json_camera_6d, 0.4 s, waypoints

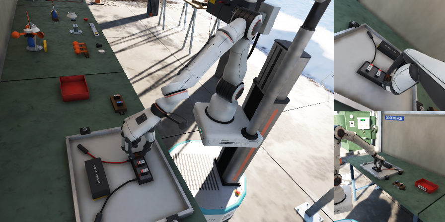R -119 168 845, -14 77 62, -90 16 -40, 14, tips 21 37 177, 22 84 179, 9 61 106, -14 57 93, -30 55 84. Camera 716, 15 -77 -62
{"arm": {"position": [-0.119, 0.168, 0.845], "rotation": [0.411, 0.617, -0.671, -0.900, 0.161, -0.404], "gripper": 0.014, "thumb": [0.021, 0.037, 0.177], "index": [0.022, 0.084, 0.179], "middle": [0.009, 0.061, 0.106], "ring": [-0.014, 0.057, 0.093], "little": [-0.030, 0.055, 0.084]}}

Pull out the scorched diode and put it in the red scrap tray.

{"arm": {"position": [-0.119, 0.168, 0.846], "rotation": [0.411, 0.617, -0.671, -0.901, 0.162, -0.403], "gripper": 0.000, "thumb": [0.027, 0.088, 0.156], "index": [0.032, 0.037, 0.153], "middle": [0.009, 0.061, 0.098], "ring": [-0.014, 0.057, 0.088], "little": [-0.029, 0.057, 0.079]}}
